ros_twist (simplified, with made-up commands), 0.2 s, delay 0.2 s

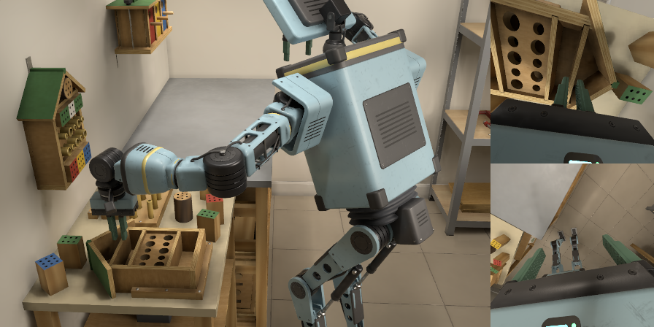R 399 -165 1175, 0 0 -100, 0 -100 0, 110. L 226 730 887, -2 0 -100, 73 68 -2, 15. Base. Camera -837 1251 1665, 66 -61 -45, -68 -73 -1

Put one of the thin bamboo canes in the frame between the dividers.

right_twist: {linear: {x: 0.000, y: 0.000, z: 0.000}, angular: {x: 0.00, y: 0.00, z: 0.00}}
right_gripper: {position: 0.110}
left_twist: {linear: {x: 0.137, y: -0.194, z: 0.023}, angular: {x: 0.01, y: -0.05, z: 0.00}}
left_gripper: {position: 0.033}
cmd_vel: {linear: {x: 0.000, y: 0.000}, angular: {z: 0.00}}
